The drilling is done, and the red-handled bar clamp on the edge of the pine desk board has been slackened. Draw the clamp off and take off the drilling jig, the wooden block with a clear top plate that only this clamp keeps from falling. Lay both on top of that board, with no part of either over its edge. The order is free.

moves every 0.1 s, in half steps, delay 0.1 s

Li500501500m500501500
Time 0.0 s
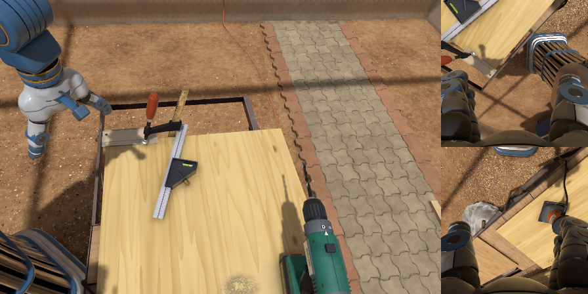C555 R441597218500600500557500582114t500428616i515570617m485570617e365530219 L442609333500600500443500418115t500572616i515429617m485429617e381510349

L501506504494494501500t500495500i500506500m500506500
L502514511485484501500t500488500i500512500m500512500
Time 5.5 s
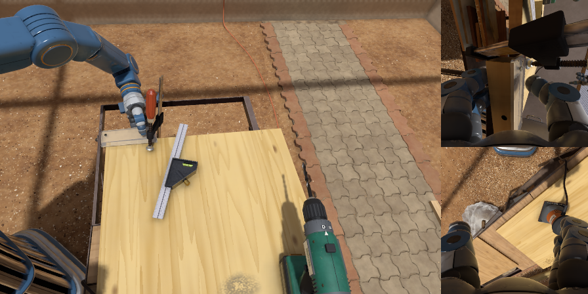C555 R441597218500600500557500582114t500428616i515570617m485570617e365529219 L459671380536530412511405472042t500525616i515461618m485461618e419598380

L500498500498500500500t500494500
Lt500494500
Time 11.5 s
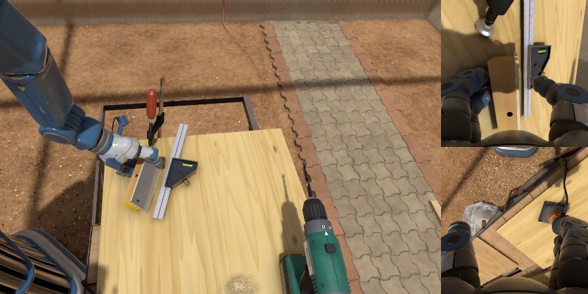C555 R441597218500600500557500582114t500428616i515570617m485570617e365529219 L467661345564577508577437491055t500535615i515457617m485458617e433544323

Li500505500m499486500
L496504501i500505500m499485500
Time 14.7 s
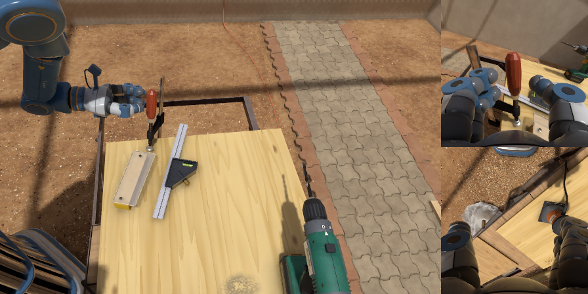C555 R441597218500600500557500582114t500428616i515570617m485570617e365530219 L461637376599512512515464408038t500530616i515470617m485470618e435561351

L536504506t500495500i500505500m500506500e488486518
L521502505t500495500i500505500m500506500e491490514
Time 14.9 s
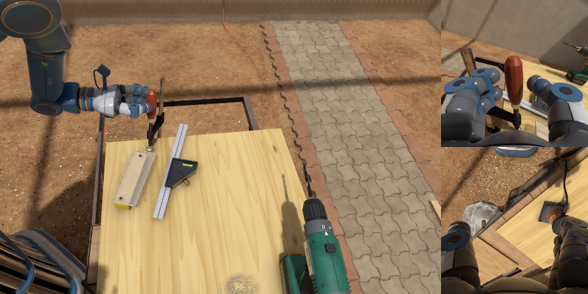C555 R441597218500600500557500582114t500428616i515570617m485570617e365530219 L466638377599512512515464408032t500528616i515473617m485472618e433559353

L508500502t500495500i500505500m500506500e491494512
Lt500495500i500505500m500506500e494496507
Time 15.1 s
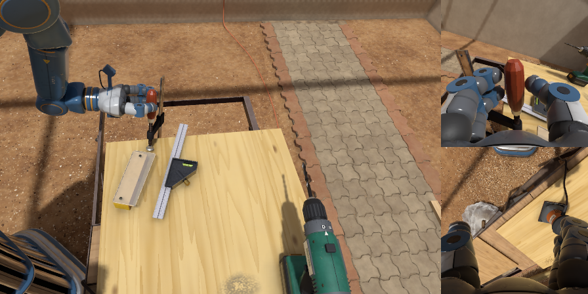C555 R441597218500600500557500582114t500428616i515570617m485570617e365529219 L468638377599512512515464408027t500525616i515475617m485475618e432558355

L500500500t500500499i500505500m500506500
Lt500501500i500506500m500501500
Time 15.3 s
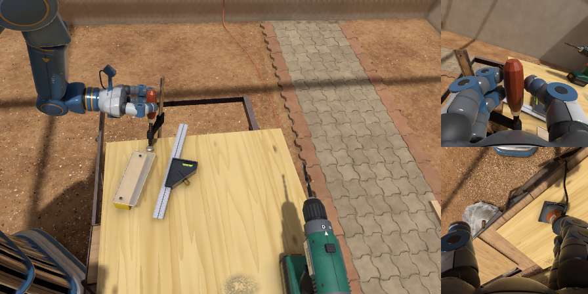C555 R441597218500600500557500582114t500428616i515570617m485570617e365530219 L468638377599512512515464408023t500524616i515478618m485478618e432558355

Lt500493497i500504498m500505497
Lt500484492i500510494m500511493e496498507
L498498498502500500500t500477486i500515490m500517490
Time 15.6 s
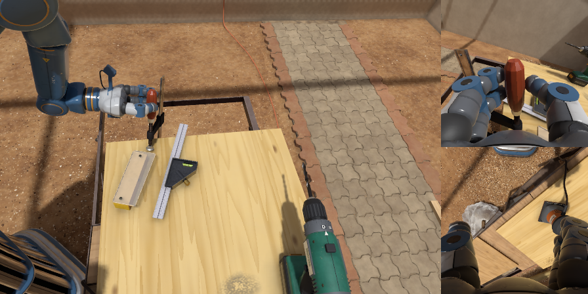C555 R441597218500600500557500582114t500428616i515570617m485570617e365530219 L468638377599512512515464408023t500524616i515480618m485479618e432558355

L495496493508500500500t500478485i500517489m500518489e494496507
L493494486515500497500t500479486i500517490e494498509
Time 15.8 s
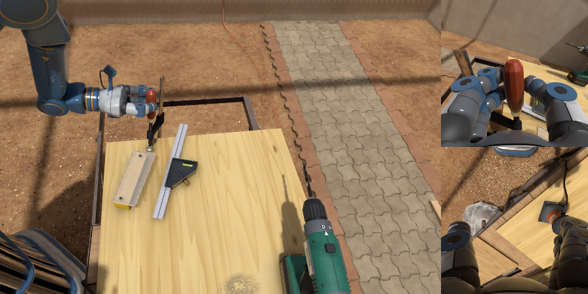C555 R441597218500600500557500582114t500428616i515570617m485570617e365529219 L468638377599512512515464408019t500521615i515479617m485479617e431558356

L491490475526500496500t500480487e493502513
L490488465534502494500e494506515
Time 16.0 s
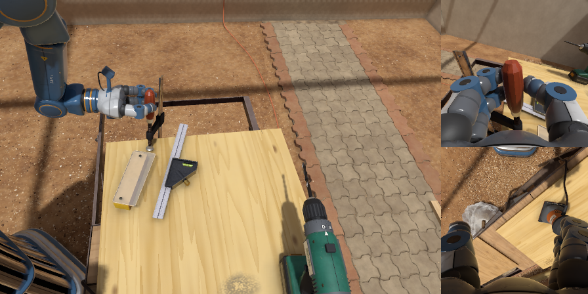C555 R441597218500600500557500582114t500428616i515570617m485570617e365530219 L468638375599511513515469406019t500520615i515479617m484479617e431557357

L489490460537502492500e499514514
L488494462537500492500e501520513
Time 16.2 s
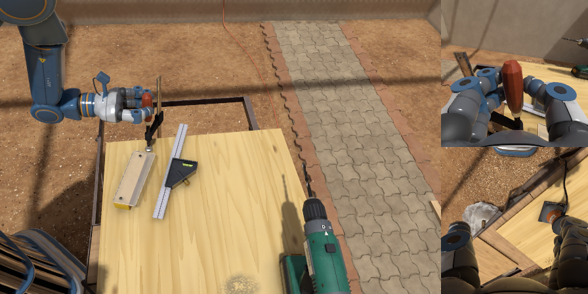C555 R442597218500600500557500582114t500428616i515570617m485570617e365530219 L467637371599507513514481403019t500520615i514479617m484480617e430558359

L488496471532500493500e498520516
L489496487526500494500t500481488i503519489m503517491e496518519
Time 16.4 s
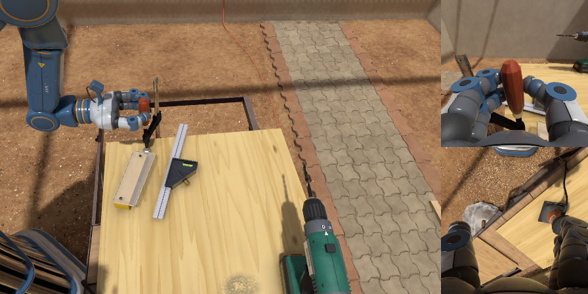C555 R441597218500600500557500582114t500428616i515570617m485570617e365530219 L465636367599502514514494401019t500520615i513478617m483480617e430560360

L490496516515500497500e483508531
L491498541506502499500e472500541
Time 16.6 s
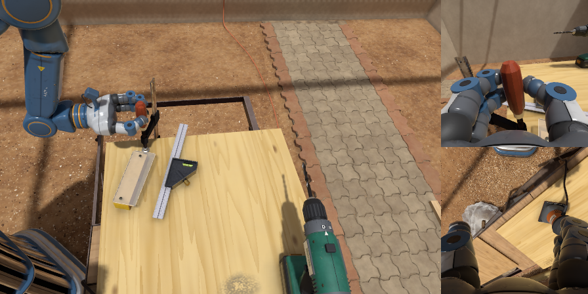C555 R442597218500600500557500582114t500428616i515570617m485570617e365530219 L464636366599498514514505401019t500520615i513478617m482481616e428562364

L489498557e462494551
L487496558e455494553
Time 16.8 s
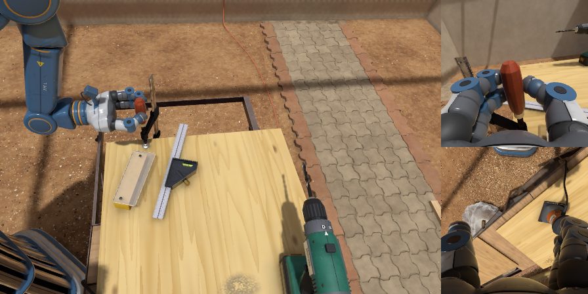C555 R442597218500600500557500582114t500428616i515570617m485570617e365530219 L463636370599498514514506401019t500520615i513478617m482481617e427562367

L488492551e457490545
L491484537e462482532
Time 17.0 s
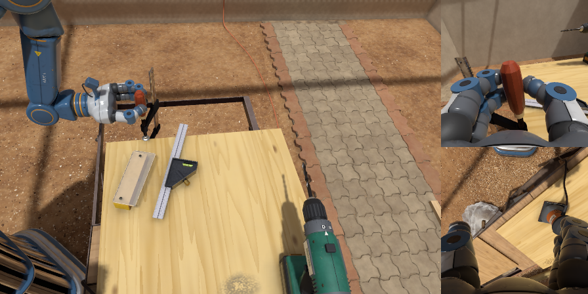C555 R442597218500600500557500582114t500428616i515570617m485570617e365530219 L462636376599498514514506401019t500520615i513478617m482481617e422561373

L496460519i504520488m505516491e466460515
L499436504e468438495
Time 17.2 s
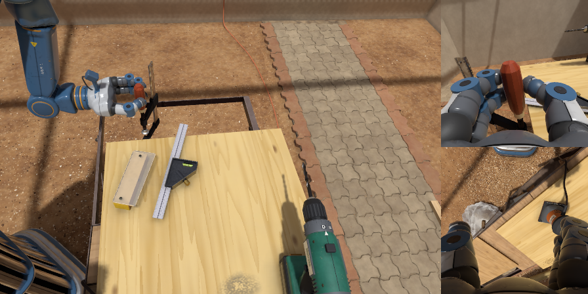C555 R441597218500600500557500582114t500428616i515570617m485570617e365530219 L461635381599498513514506401019t500520615i513478617m482481617e418559377

L500422498
L498422500
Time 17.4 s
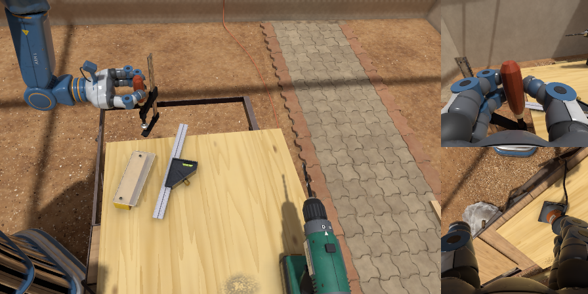C555 R442597219500600500557500582114t500428616i515570617m485570617e365530219 L461628381599498513513506401019t500520615i513478617m482481617e414552376

L498436500502500498500
L500454500
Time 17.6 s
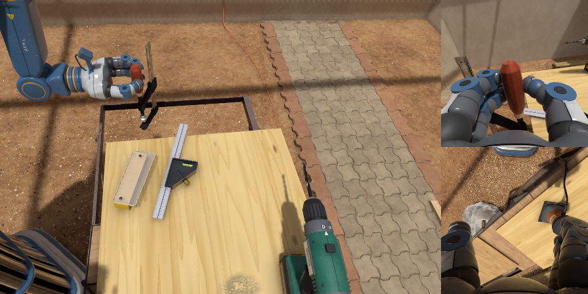C555 R441597218500600500557500582114t500428616i515570617m485570617e365530219 L461620381599498513513506401019t500520615i513478617m483481617e411543373

L500476500
hold
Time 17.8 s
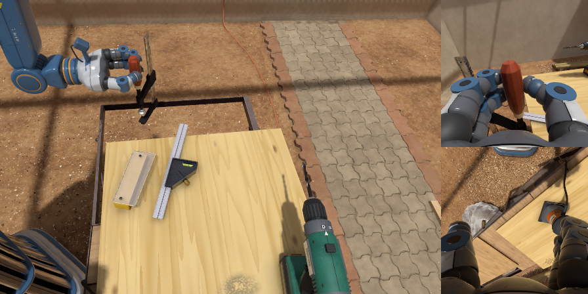C555 R441597218500600500557500582114t500428616i515570617m485570617e365530219 L461615381599498513513507401019t500520615i513478617m483481617e408539371

hold
L502498500
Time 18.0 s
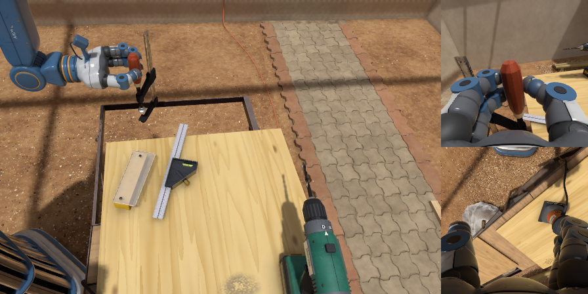C555 R441597218500600500557500582114t500428616i515570617m485570617e365530219 L461614381599498513513507401019t500520615i513478617m483481617e408538371

L509500498502506500500t499481488i505520488m505516491
L518502492504514501500
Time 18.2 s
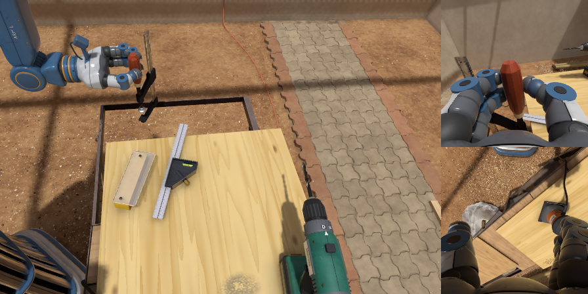C555 R441597218500600500557500582114t500428616i515570617m485570617e365530219 L461614381599498513513507401019t500520615i513478617m483481617e408538371

L537504482506528501500
L558504472506540501500
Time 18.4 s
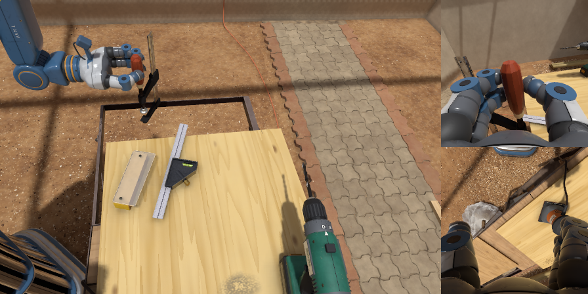C555 R441597218500600500557500582114t500428616i515570617m485570617e365530219 L464615380600498506506508400019t500520615i514478617m483481617e409539371

L578504465505548503500
L589504459507552504500
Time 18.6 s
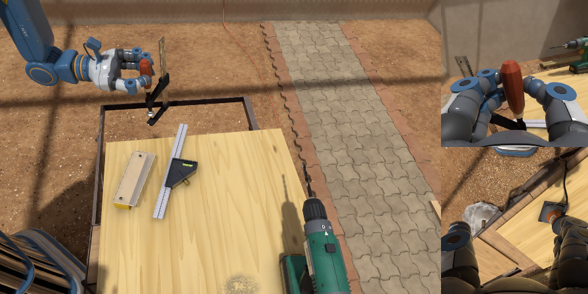C555 R441597218500600500557500582114t500428616i515570617m485570617e365530219 L470615377600499493493509401019t500520615i514478617m483481617e410539371

L596504456507554504500
L596504456507554504500
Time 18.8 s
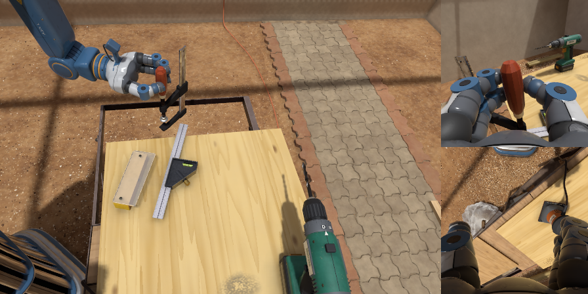C555 R441597218500600500557500582114t500428616i515570617m485570617e365530219 L480616373596501474474511404019t500520615i514478617m483480617e413542370

L596504456507554504500
L594504456507552504500
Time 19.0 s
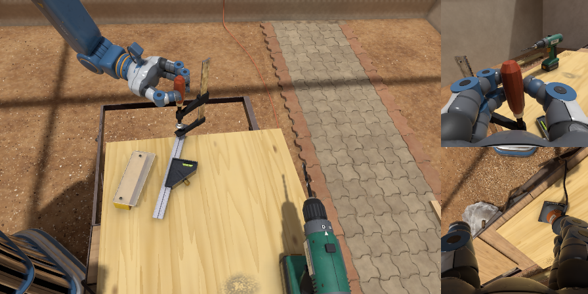C555 R441597218500600500557500582114t500428616i515570617m485570617e365530219 L490617368589503454454513412019t500520615i514478617m483480617e417546369

L580508463507548504500
L562512471505542503500t499481488i505521487m506516490
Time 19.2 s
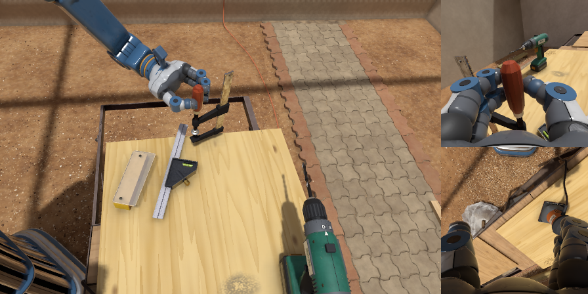C555 R442597218500600500557500582114t500428616i515570617m485570617e365530219 L503618362575507434434514427019t500520615i514478617m483480617e424558368

L539518482506530501500t499481488
L519520490504516499500t499481488
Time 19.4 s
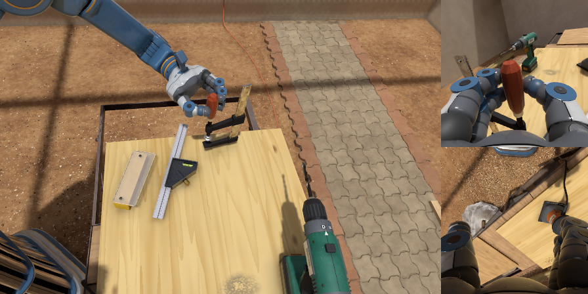C555 R442597218500600500557500582114t500428616i515570617m485570617e365530219 L508619360566509425425514435019t500520615i514478617m483480617e427562367

L505516497500506498500t499481488
L500512498500502498500t499481488
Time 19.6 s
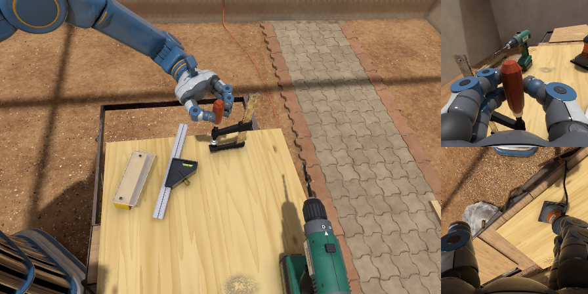C555 R442597218500600500557500582114t500428616i515570617m485570617e365530219 L511623359560510420420514442019t500520615i514478617m484480617e429570367

L502506490508498500500t499481488
L505504477516498504500t499481488
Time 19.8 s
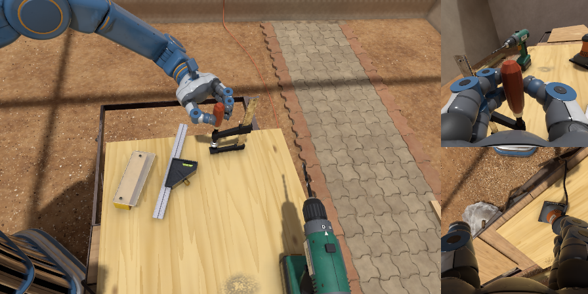C555 R442597218500600500557500582114t500428616i515570617m485570617e365530219 L511624359559510420420514442019t500520615i514478617m484480617e429571367

L510506457527500506500t499482488
L516512438537500509500t499482488
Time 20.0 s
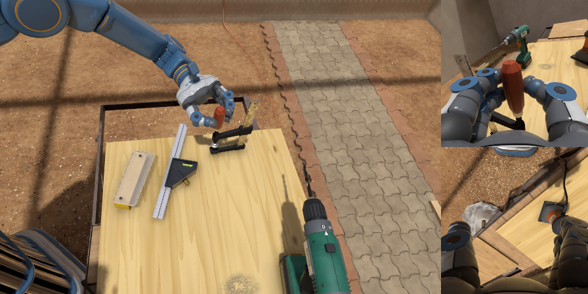C555 R442597218500600500557500582114t500428616i515570617m485570617e365530219 L512624357560515421420516442019t500520615i514478617m484480617e429568365

L521524425548500513500t499482488
L523536417556500515500t499482488
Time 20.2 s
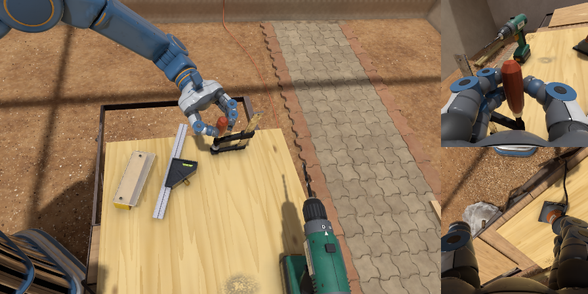C555 R441597218500600500557500582114t500428616i515570617m485570617e365530219 L514626350559528424419521445019t500520615i515478617m484480617e431562360

L523546417560500516500t499482488
L520556422560500518500t499482489m504517490
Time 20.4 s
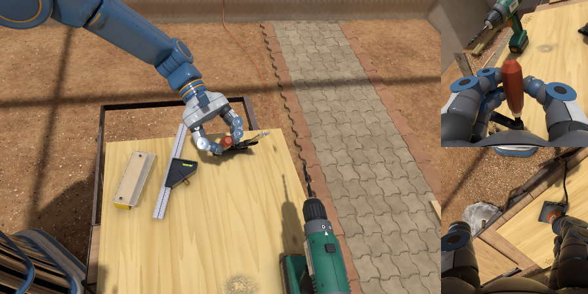C555 R441597218500600500557500582114t500428616i515570617m485570617e365530219 L516630341557546432418527450019t500520615i515479617m485480617e432555352

L518566430560500518500t499482489
L516574438560500516500t499482489
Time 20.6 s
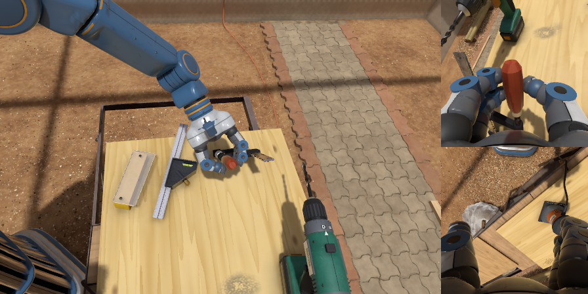C555 R441597218500600500557500582114t500428616i515570617m485570617e365530219 L519637332553564444416532457019t500520615i516479617m485480617e434552342

L514582448560500516500t499482489
L512584458558498515500t499482489
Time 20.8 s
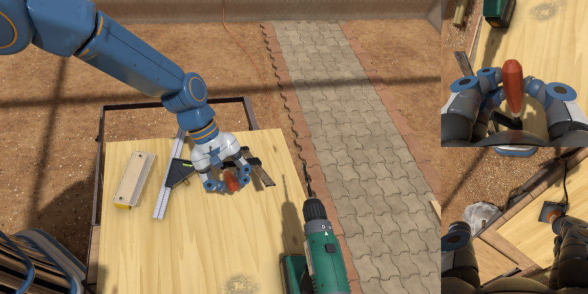C555 R441597218500600500557500582114t500428616i515570617m485570617e365530219 L521645325548578461413535465019t500521615i516479617m485480617e437553331

L509576469552498514500t499482489
L505564479542500512500t499481489
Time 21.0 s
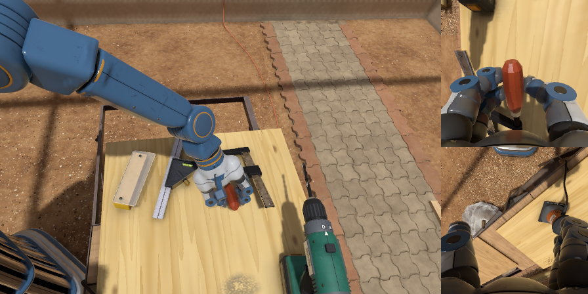C555 R442597218500600500557500582114t500428616i515570617m485570617e365530219 L522656319542589483411537474019t500521615i516479617m485480617e440563311

L503546488529500507500t499481489i502519488
L501528496518500504500t499481489m503518490
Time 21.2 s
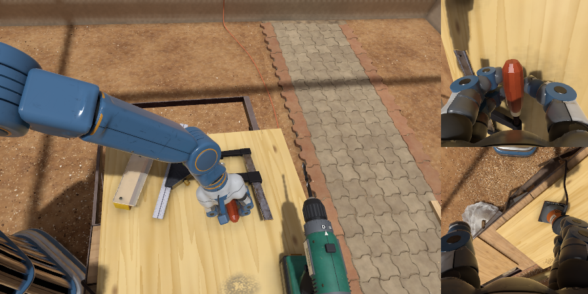C555 R442597218500600500557500582114t500428616i515570617m485570617e365530219 L523662318539592494410537478019t500521615i516480617m486479617e441566306

L498512500t499481488
L498504500t499481488
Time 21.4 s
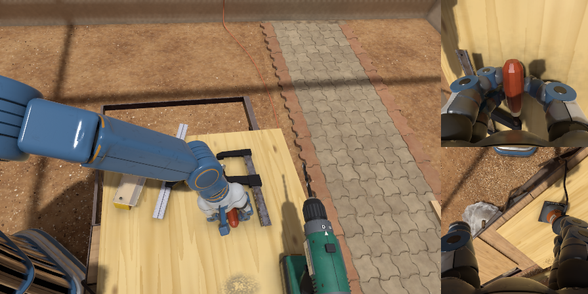C555 R441597218500600500557500582114t500428616i515570617m485570617e365530219 L523665317537593501409537481019t500521615i516480617m486479617e441571302

Lt499481488
Lt499481488
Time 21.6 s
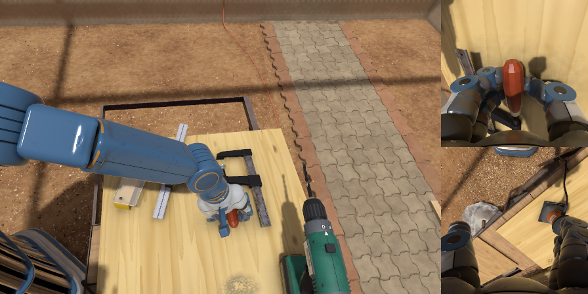C555 R441597218500600500557500582114t500428616i515570617m485570617e365530219 L523665317537593501409537481019t500521615i517480617m486479617e441571302

L498504500t499486492i501515492m502514493
Lt500495498i500505498m501505498
Lt500501500i500499500m500499500
Lt500502500
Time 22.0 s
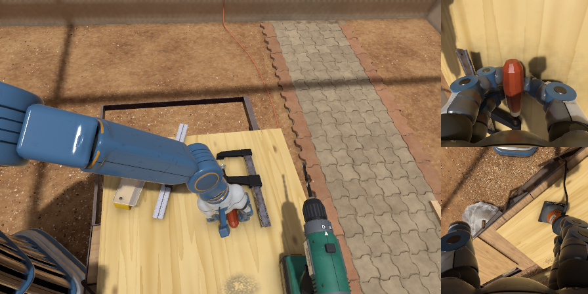C555 R441597218500600500557500582114t500428616i515570617m485570617e365530219 L523665317537593501409537481019t500521615i516479617m486479618e441571302

L498504500500500502500t500503500i500499499m500499499
Lt500503500i500499499m500499499
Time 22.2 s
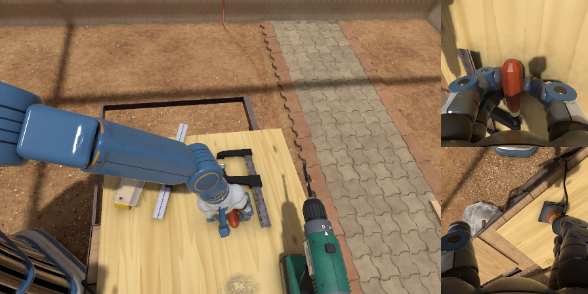C555 R441597218500600500557500582114t500428616i515570617m485570617e365530219 L523665317537593501409537481022t500521615i516477618m486477618e441571302

Lt500507501i500495499m500495499
Lt500516501i499488499m500488499
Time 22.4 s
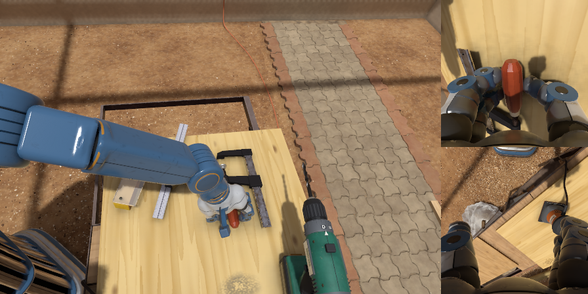C555 R441597218500600500557500582114t500428616i515570617m485570617e365530219 L523665317537593501409536481023t500522614i516476617m486476618e441572301

Lt500520502i499486500m499487500
Lt500521501i499491500m499491500
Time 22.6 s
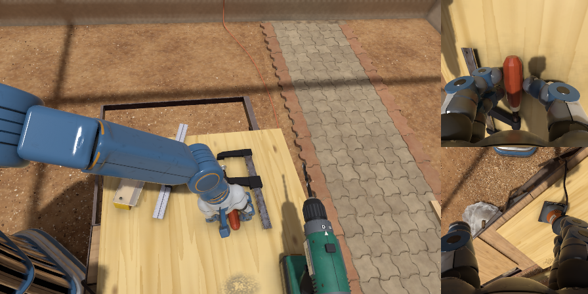C555 R441597218500600500557500582114t500428616i515570617m485570617e365530219 L523665317537593501409536481028t500524614i516473616m486473617e441572301

Lt500520501i499496501
Lt500518501m500499500
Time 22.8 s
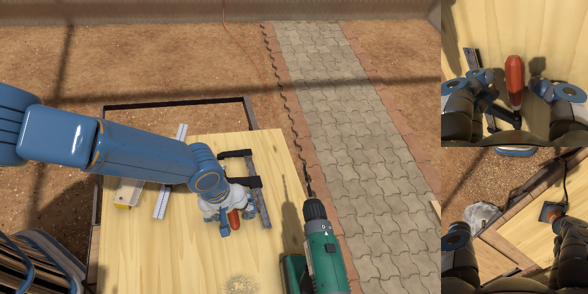C555 R441597218500600500557500582114t500428616i515570617m485570617e365530219 L524664317537593501409537481045t500532614i515465617m485465617e441571302

Lt500517502
L494510501
